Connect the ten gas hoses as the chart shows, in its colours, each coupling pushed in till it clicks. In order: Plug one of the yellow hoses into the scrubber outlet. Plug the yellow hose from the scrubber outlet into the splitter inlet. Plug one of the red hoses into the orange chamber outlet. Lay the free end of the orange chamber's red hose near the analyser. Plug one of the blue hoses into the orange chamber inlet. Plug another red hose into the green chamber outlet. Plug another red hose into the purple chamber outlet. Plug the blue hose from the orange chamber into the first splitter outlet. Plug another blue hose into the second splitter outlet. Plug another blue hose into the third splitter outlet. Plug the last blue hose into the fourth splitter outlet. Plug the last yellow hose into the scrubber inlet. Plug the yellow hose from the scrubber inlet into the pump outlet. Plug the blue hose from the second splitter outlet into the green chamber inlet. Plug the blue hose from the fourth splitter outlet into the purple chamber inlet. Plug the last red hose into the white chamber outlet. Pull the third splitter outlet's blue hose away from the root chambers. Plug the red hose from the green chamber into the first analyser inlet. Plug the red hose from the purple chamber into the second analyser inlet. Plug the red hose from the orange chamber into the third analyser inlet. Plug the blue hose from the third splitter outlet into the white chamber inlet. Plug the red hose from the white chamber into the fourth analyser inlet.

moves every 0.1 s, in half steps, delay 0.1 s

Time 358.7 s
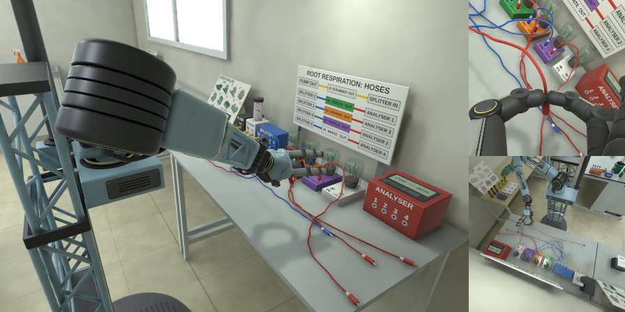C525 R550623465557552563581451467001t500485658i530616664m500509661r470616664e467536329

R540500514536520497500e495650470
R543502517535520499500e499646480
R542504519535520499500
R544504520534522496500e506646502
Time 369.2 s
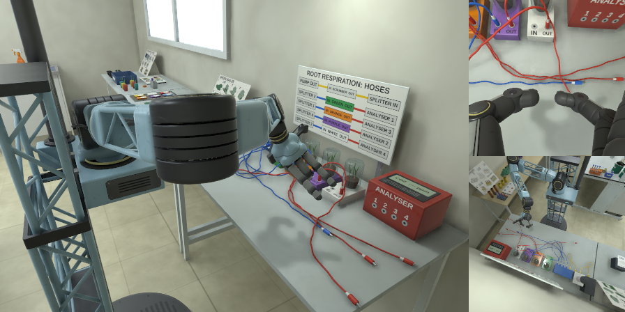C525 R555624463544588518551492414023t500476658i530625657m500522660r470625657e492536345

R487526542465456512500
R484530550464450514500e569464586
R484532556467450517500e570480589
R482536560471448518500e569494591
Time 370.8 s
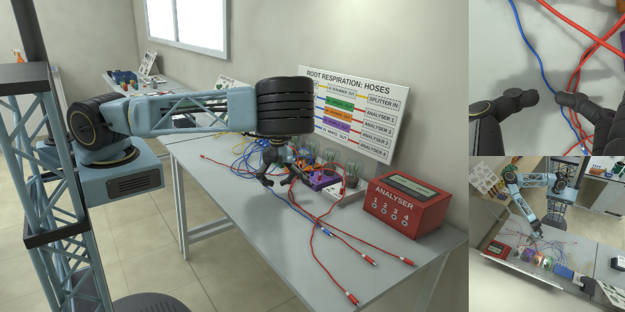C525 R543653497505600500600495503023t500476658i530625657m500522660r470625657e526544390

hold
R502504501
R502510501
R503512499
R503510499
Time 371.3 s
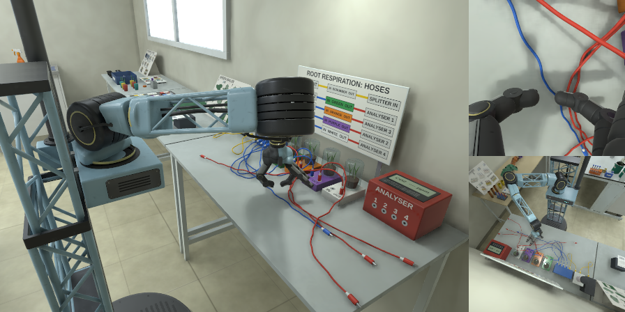C525 R544655497505600500600495503023t500476658i530625657m500522660r470625657e527545390

R503510499
R501512498
R501512498
R501510498
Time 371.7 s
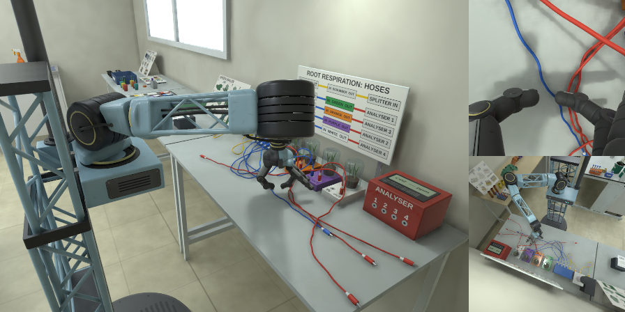C525 R544657497505600500600495503023t500476658i530625657m500522660r470625657e527546390

R503510499
R503510499
R503510499
R503510499
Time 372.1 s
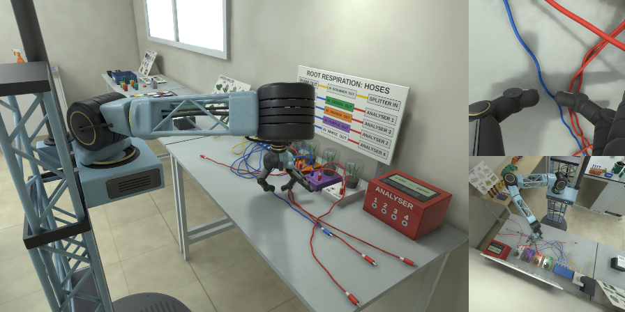C525 R545660496505600500600495503023t500476658i530625657m500522660r470625657e527547390

R501510498
R500512500
R500512500
R500510500e502514501
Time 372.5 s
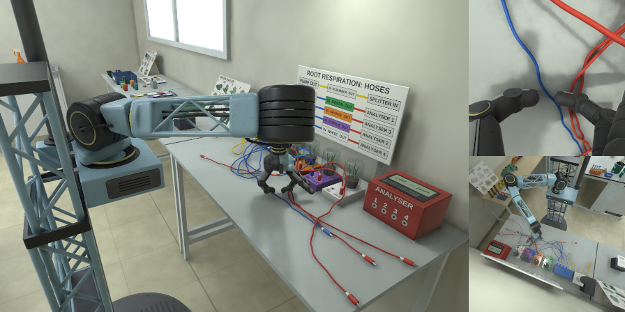C525 R545662496505600500600495503023t500476658i530625657m500522660r470625657e527548391

R500508500
R500508500
R500508500
R500506500
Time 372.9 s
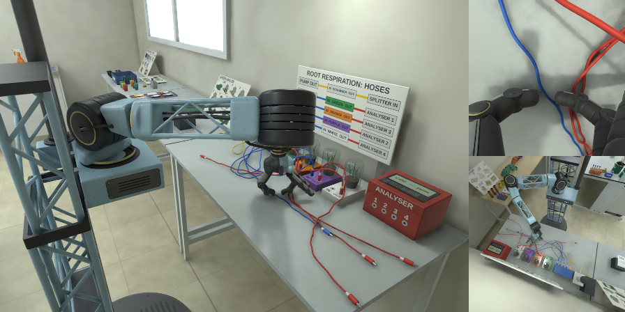C525 R545664496505600500600495503023t500476658i530625657m500522660r470625657e528550391

R500506500
R500506500
R500506500
R500504500
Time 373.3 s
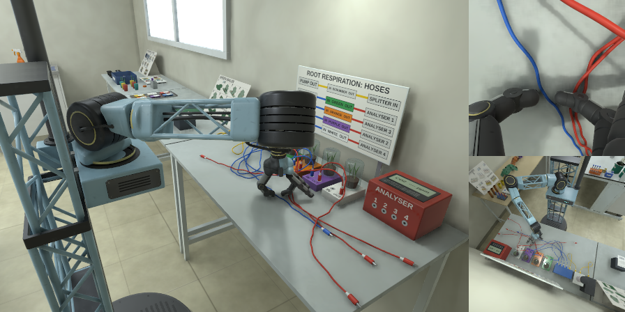C525 R545665496505600500600495503023t500476658i530625657m500522660r470625657e528551391

R500506500
R500506500
R500498500
hold
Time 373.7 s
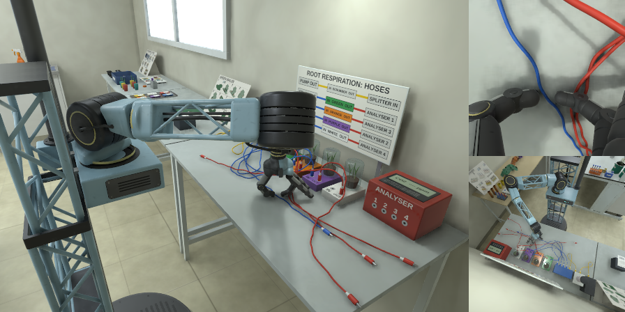C525 R545666496505600500600495503022t500477657i530625657m500522660r470625657e528551391

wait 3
R500500500
Rt500503500m500497500
Rt500505500m500495500
Rm500495500
Rt500504500m500495500
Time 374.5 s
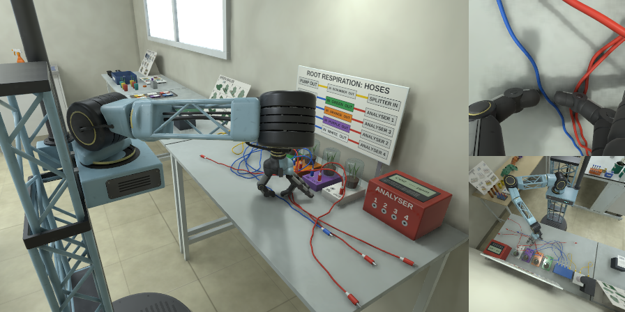C525 R545665496505600500600495503017t500479658i530625657m500519660r470625657e528551391

Rm500495500
Rt500503500m500495500
Rt500503500m500495500
Rt500504500m500495500
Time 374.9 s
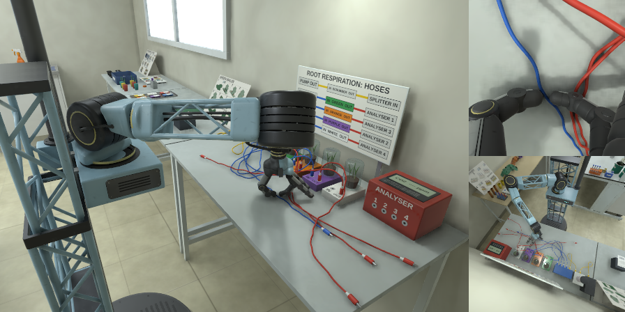C525 R545665496505600500600495503008t500482658i530625657m500513660r470625657e528551391

Rt500504500m500495500
Rt500504500m500495500
Rt500504500m500494500
R500498500t500505500
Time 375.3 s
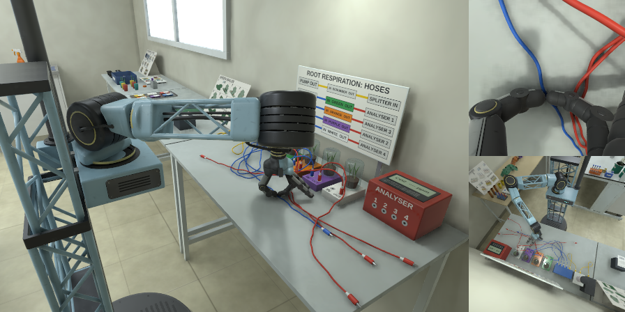C525 R545665496505600500600495503000t500486658i530625657m500508661r470625657e528551391

R500494500m500495499
R500494500t500502498m500495497
R500492500t500506496i500497502m500490494r500497502
R498490499t500509494i500493506m500485490r500493506
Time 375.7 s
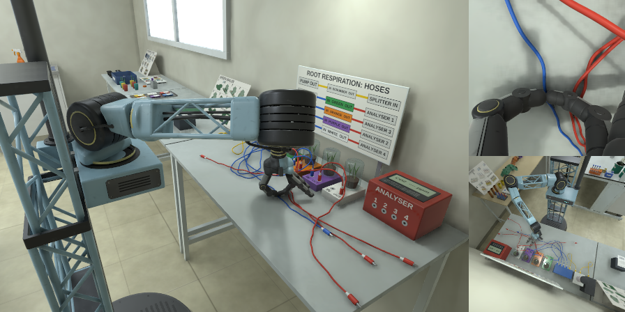C525 R545664496505600500600495503000t500487659i530625657m500507662r470625657e528550391

R494484498t500510494i500493506m500483490r500493506
R491476496i500492506r500492506
R491474494i500492506r500492506
R495484496i500492506m500484489r500492506
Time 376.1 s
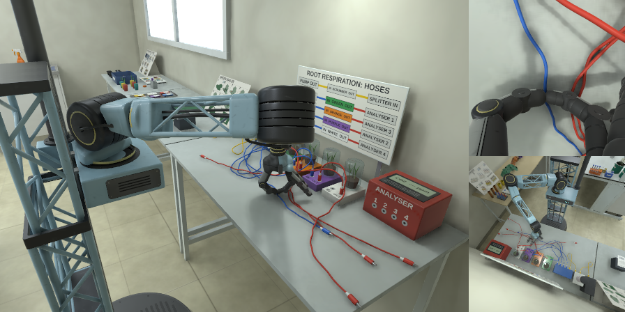C525 R544660496505600500600495503000t500487659i530615665m500506662r470615665e527546389

Ri500492505r500492505
Ri500492505r500492505
Ri500493504r500494504
R493500501i500493504r500493504
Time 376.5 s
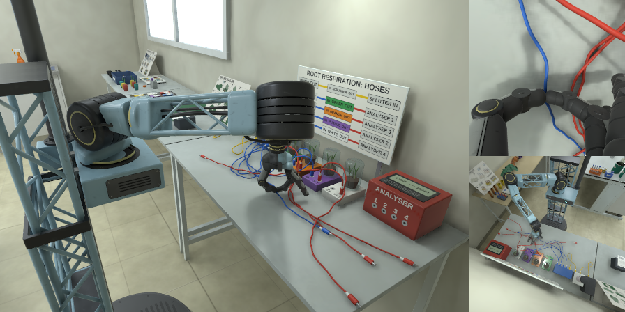C525 R543659495505600500600495503000t500487659i530606671m500506662r470606671e526546389

R478500506i500494503r500495503
R461498510i500495502r500498501e502504501
R452498511i500496502r500498501e503504508
R451500510i500496502
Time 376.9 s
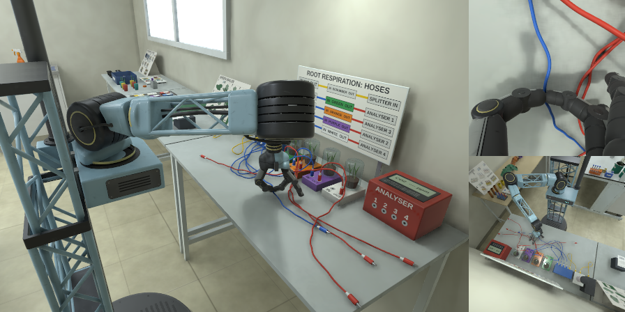C525 R538659497505600500600495503000t500487659i530599675m500506662r470601674e527546390

R450500512i500496502
R448502511i500497501
R451502510r500499500
R449504509501500503500e504506510
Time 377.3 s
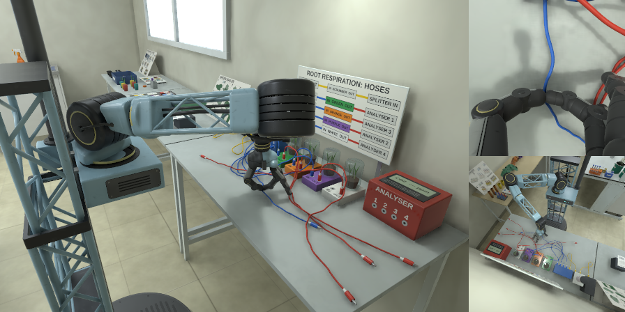C525 R527659499506600500600494503000t500487659i530594677m500506662r470600675e528545393

R449504509r500498500e505510509
R449506508r500497501e506510513
R449506508r500496501e507506516
R449506508e507506520
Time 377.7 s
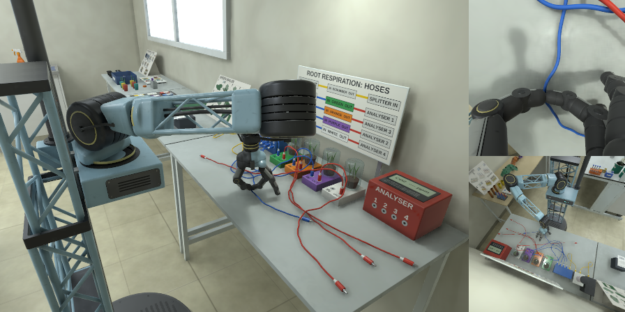C525 R517660501505600501600495503000t500487659i530594676m500506662r470597675e529547395

R449506508e508508518
R449506508e508510518
R453506509e508510523
R463504507e506506522
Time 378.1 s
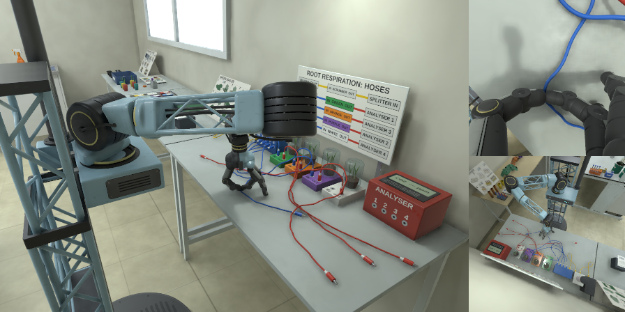C525 R506662502505600501600495503000t500487659i530594676m500506662r470594676e531549400

R480502503e503504508
hold
hold
hold
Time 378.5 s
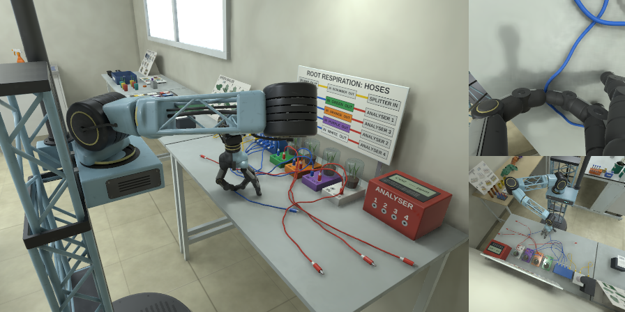C525 R502662503505600501600495503000t500487659i530594676m500506662r470594676e531549401

Rt500509494i500502499m500485490r500502500
Rt500503496i500512494m500495494r500511495
Rt500494498i500523486m500509497r500522488
Rt500489499i500522486m500515498r500518490
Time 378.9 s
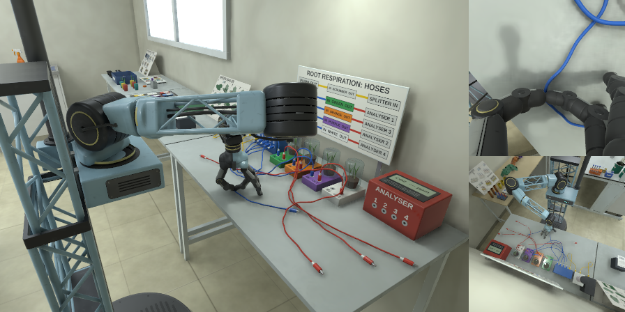C525 R502662503505600501600495503000t500487658i530605671m500508660r470605671e531549401

Rt500488500i500516489m500516500r500516489
Rt500493500i500510492m500509501r500510491
Rt500497500i500507495r500506495
Rr500505496
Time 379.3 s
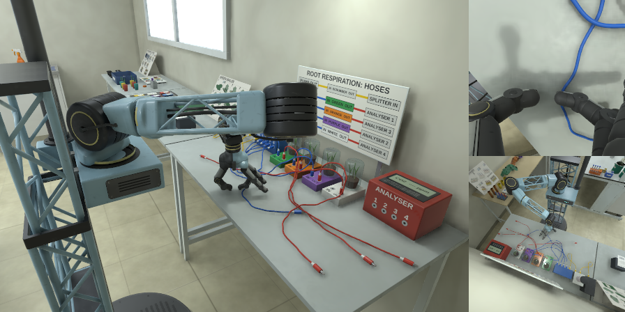C525 R502662503505600501600495503022t500477657i530623659m500522660r470619662e531549401

R500494500r500505496
R500478500r500504496
R500464500
R500458500e492472493
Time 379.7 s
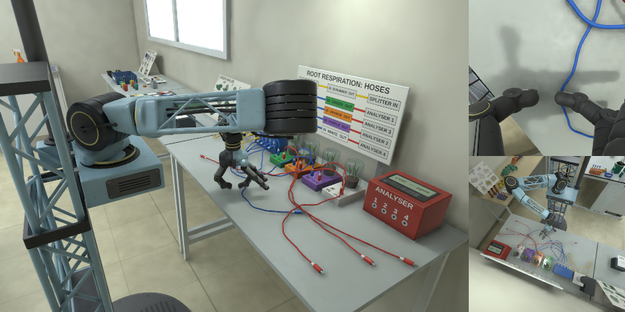C525 R502658503505600501600495503023t500476658i530625657m500522660r470623658e530546400

R500464500e493480497
R500482500e497490497
Re499496502
hold
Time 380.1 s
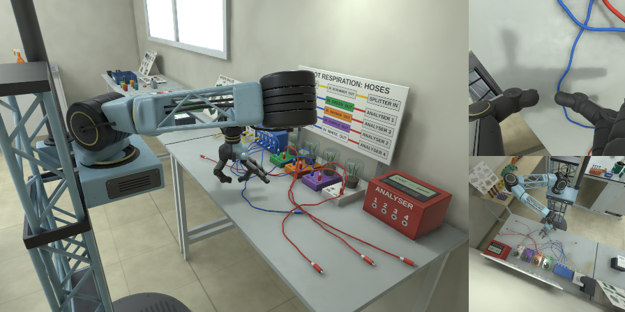C525 R502653503505600501600495504023t500476658i530625657m500522660r470625657e530543399

hold
R514482486498498499500
R530462473498496499500e480470459
R547440454498494499500e464456434
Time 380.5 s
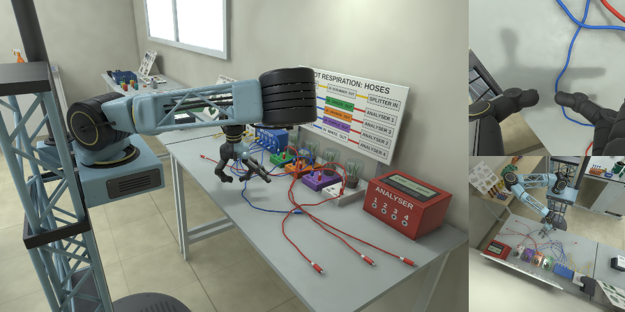C525 R505650500505600500600495505023t500476658i530625657m500522660r470625657e528539396

R560428442498492499500e452448416
R576432429498490499500e443450412
R583448422498490499500e441466411
R591470414498490499500e444484415
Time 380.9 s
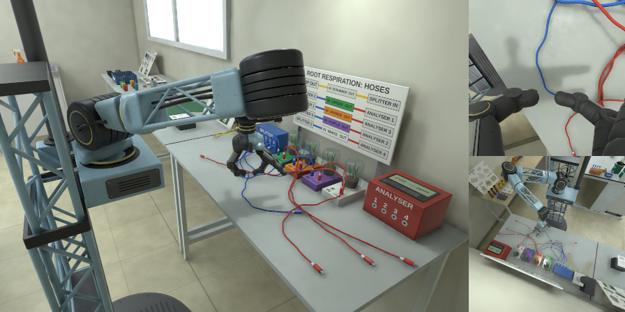C525 R520636486506600499599494512023t500476658i530625657m500522660r470625657e516530377

R594486411496490498500e450496426
R594496411496490498500e455502434
R594500411496490498500e461508443
R594500411496490498500e464508451
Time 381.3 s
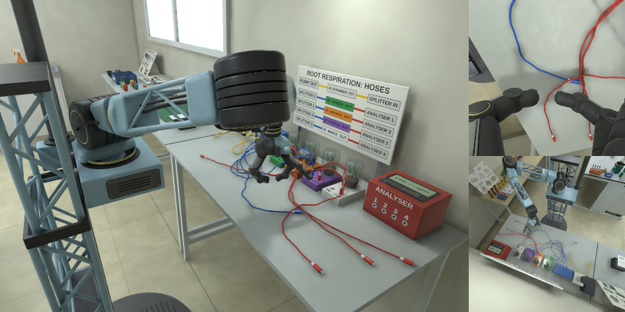C525 R540634467506600498598495520023t500476658i530625657m500522660r470625657e506531362

R594502411496492498500e469510459
R594502411496492498500e473510465
R594500411496490498500e478512469
R594500411497490497500e482514475
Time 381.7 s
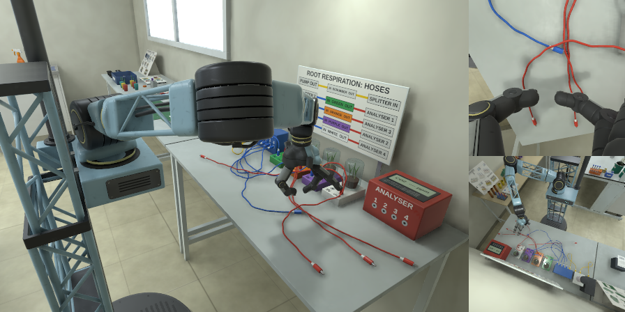C525 R560634448506600497596495527023t500476658i530625657m500522660r470625657e500534354

R594502411497490497500e485514479
R594506411497490497500e493518486
R594514413496490498500e499524491
R590532416496490498500e508536497
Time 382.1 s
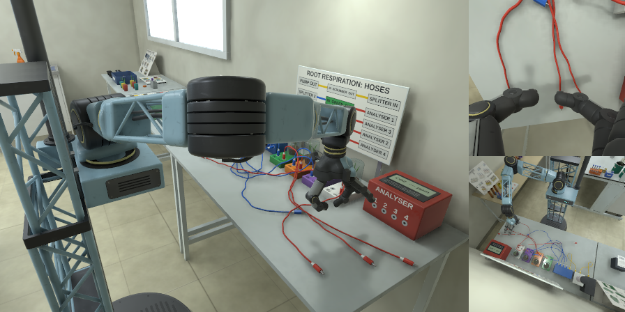C525 R580636429506600496594495534023t500476658i530625657m500522660r470625657e498538351

R585550422497492497500e513546499
R575568431495492496500e516552502
R564574442495492496500
R538570466
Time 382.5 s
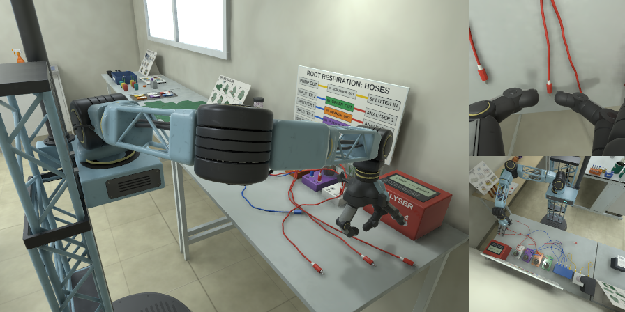C525 R596649414507600495591496540023t500476658i530625657m500522660r470625657e502549351

R516554487499498497500
R502532501
hold
hold
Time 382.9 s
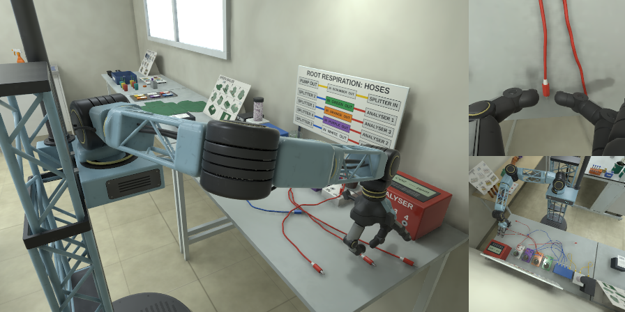C525 R598656412508600495591495541023t500476658i530625657m500522660r470625657e503553352

hold
hold
R499504502500498500500
R498508504500494500500
R498510504500494500500
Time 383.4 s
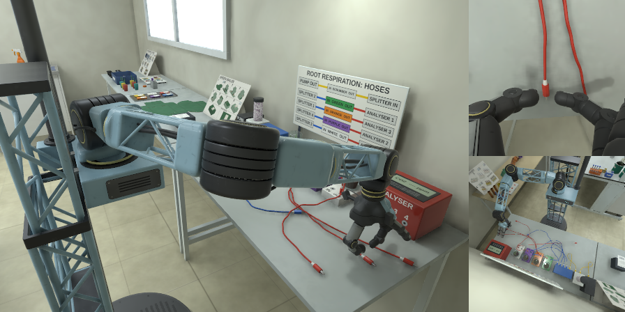C525 R598657412508600494591495542023t500476658i530625657m500522660r470625657e503553352

R498510504501494498500
R498510504499494497500
R497510503498494499500
R498510504500494500500
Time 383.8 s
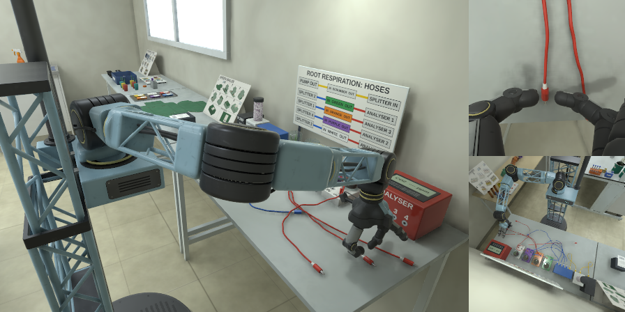C525 R598659413509599495588494546023t500476658i530625657m500522660r470625657e503554352

R498510504500494500500
R499510502500496500500
R498510504500496500500
R499510502
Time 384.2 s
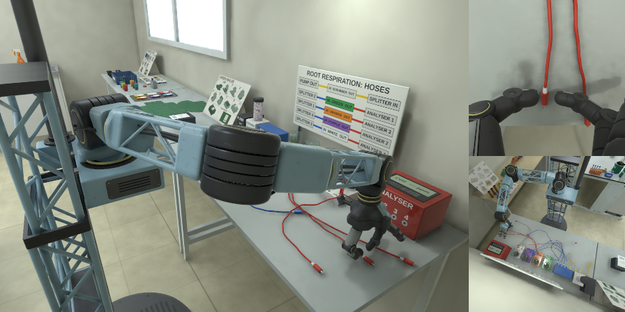C525 R598661414509599495587495550023t500476658i530625657m500522660r470625657e504556352

R500508500
R500508500
R499508502
R499508502
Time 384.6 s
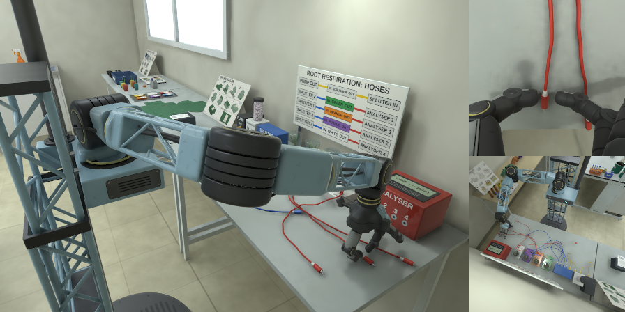C525 R598663414509599495586495550023t500476658i530625657m500522660r470625657e504557352

R500506500
R500506500
R500506500
R500506500
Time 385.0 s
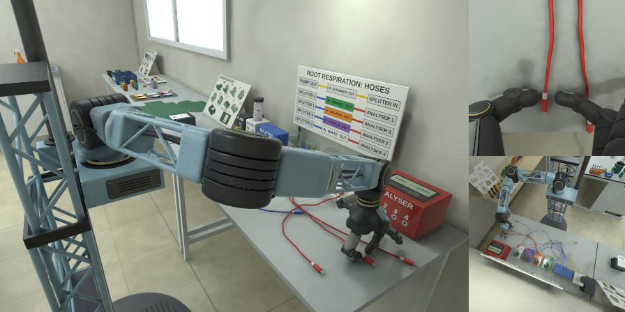C525 R598665414509599495586495550023t500476658i530625657m500522660r470625657e504557352

R498506499e499510497
R498506499
R500506500
R500498500
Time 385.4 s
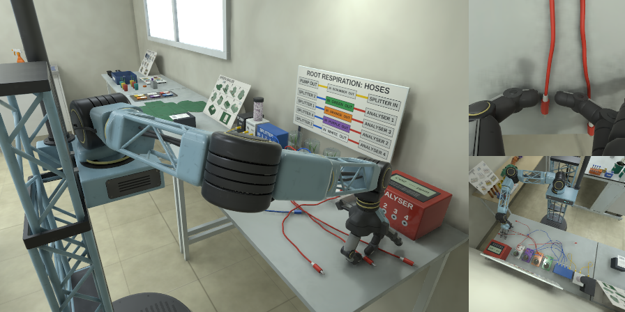C525 R598666414509599495586495550022t500477657i530625657m500522660r470625657e504559352

hold
hold
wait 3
R502500501
R501500503t500501500m500498500
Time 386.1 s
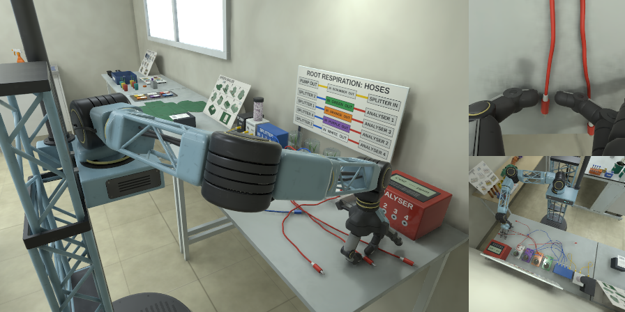C525 R598665414509599495586495550023t500476658i530625657m500522660r470625657e504558352

Rt500505500m500495500
hold
Rm500495500
Rt500503500m500495500
